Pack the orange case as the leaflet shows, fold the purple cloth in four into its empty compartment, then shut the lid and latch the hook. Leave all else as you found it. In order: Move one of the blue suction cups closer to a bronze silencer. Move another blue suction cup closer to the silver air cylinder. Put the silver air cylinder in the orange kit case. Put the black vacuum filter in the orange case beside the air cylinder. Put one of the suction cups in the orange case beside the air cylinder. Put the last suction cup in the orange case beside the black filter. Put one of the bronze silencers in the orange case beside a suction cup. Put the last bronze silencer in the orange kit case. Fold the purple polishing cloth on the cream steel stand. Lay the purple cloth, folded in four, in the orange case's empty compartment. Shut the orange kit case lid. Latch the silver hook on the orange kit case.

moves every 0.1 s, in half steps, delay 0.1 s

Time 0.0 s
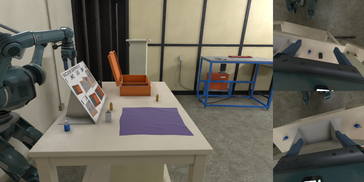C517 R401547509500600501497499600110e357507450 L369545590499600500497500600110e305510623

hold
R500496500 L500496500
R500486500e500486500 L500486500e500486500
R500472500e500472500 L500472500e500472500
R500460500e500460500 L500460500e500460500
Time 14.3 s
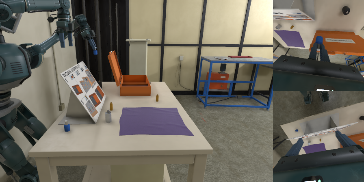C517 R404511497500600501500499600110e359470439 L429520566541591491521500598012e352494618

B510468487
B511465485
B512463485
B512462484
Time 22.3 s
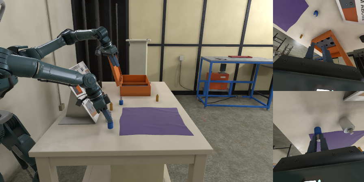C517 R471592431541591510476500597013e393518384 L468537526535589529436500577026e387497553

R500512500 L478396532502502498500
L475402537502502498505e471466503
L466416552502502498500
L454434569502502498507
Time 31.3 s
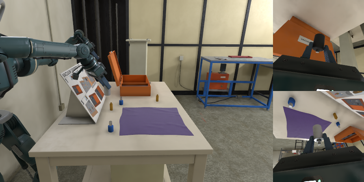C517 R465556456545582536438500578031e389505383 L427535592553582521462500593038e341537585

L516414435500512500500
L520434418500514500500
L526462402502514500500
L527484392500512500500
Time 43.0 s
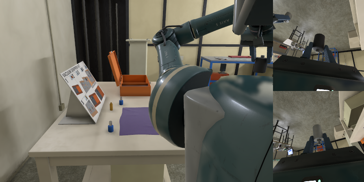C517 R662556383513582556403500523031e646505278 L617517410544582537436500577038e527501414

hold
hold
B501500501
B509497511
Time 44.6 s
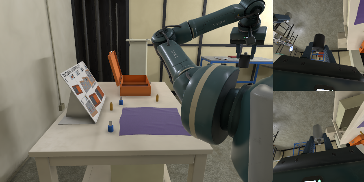C517 R665556420498582557400500497031e679505317 L614517434533582547418500558038e527501415

B550477559
B556475566
B560474571
B563473575
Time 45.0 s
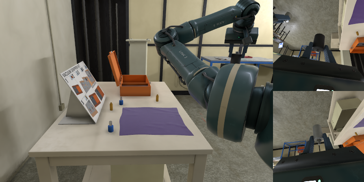C517 R664556439490582556402500482031e692505337 L612517446525582552410500545038e528501414

B564473576
B565473577
B564473576
B561474573
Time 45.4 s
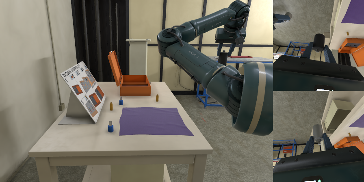C517 R656556471476582552409500458031e709505384 L604517464512582556402500521038e531501412

B557475568
B552477562
B546479555
B538483546
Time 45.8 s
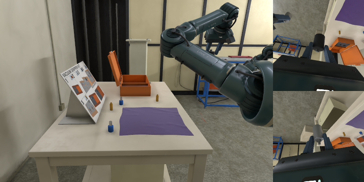C517 R644556493466582546419500441031e713505417 L594517476500582557400500501038e533501411

B530486536
B521490526
B512494515
B507497508
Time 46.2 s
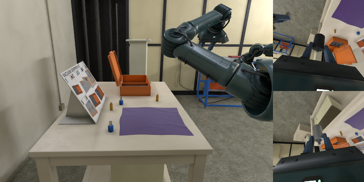C517 R636556503462582543425500433031e713505431 L588517482495582557400500491038e534501411

B512494512
B525488524
B539481538
B548477547
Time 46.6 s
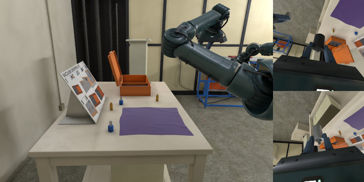C517 R633555507460582542428500431031e713505438 L586517483493582557401500488038e535501411

B550477549
B546479545
B536483536
B522489522
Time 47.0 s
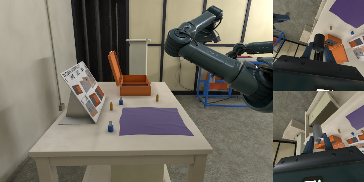C517 R622556525455582535439500421031e711505471 L579517495484582555404500473038e539501415

hold
hold
hold
hold
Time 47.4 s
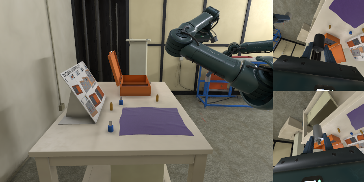C517 R620556528454582534441500419031e710505473 L577517497483582555404500471038e539501416

hold
hold
hold
hold
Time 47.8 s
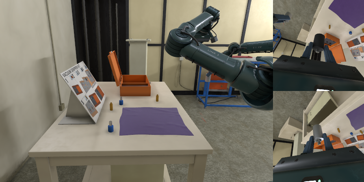C517 R620556528454582534441500419031e710505473 L577517496483582555404500471038e539501416

B506497505
B514493511
B523489518
B531485524
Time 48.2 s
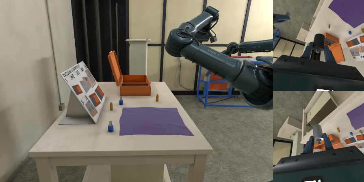C517 R618556530453582533443500418031e710505476 L576517498482582555405500469038e539501416

B539481530
B545478535
B551476540
B556474544
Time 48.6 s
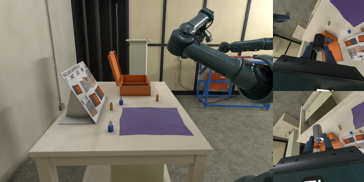C517 R610556544450582528451500413031e707505496 L572517508477582553408500460038e542501422

B560473546
B563472548
B565471550
B565470551
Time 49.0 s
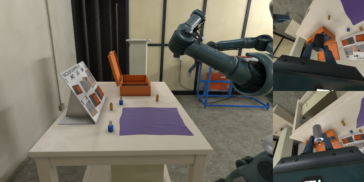C517 R596556562447582521463500407031e699505527 L563517521470582549415500448038e545501432

B564471550
B563472549
B560473547
B556474543
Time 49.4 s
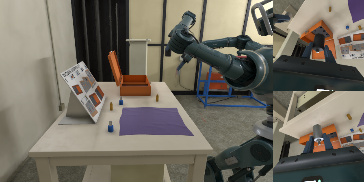C517 R576556581444582512479500402031e681505567 L550517535462582543424500435038e548501446

B550476539
B544479535
B538482530
B531485524
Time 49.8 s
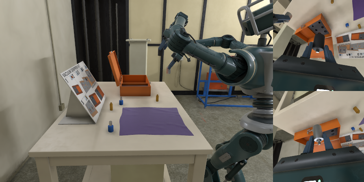C517 R564556590443582507488500401031e671505585 L542517542458582539431500428038e548501452

B522489517
B513493511
B506497505
B505497508
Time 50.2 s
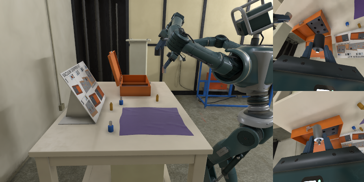C517 R557556594443582504493500400031e663505596 L538517546456582537434500425038e548501457

B509493518
B517487532
B525482545
B532478556
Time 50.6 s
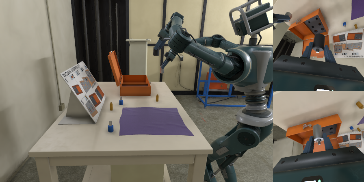C517 R549556592443582499501500400031e654505603 L534517542453582534441500419038e551501454

B537475565
B540473572
B543472576
B544471578
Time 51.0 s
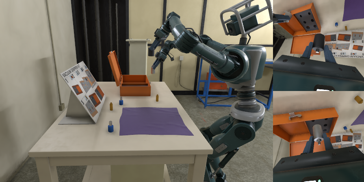C517 R529556585444582488522500402031e629505617 L524517533447582524459500409038e559501450

B543471577
B541472574
B538475568
B533478560
